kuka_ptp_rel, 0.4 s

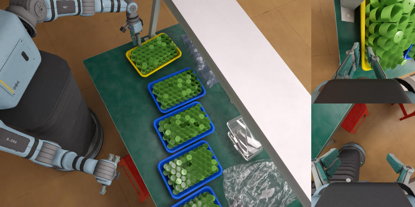R joints 34 0 81 0 -115 0, 454 -212 150, 0 0 -100, 0 -100 0, 120. L joints 16 49 40 72 -68 7, 351 536 56, 29 -22 -93, 74 -57 37, 20. Torso joints 416. Camera 547 -257 1219, 1 37 -93, 95 27 11

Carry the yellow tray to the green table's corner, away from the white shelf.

L: PTP_REL {A1 3.98, A2 -2.61, A3 -6.52, A4 -2.69, A5 1.79, A6 -3.80}
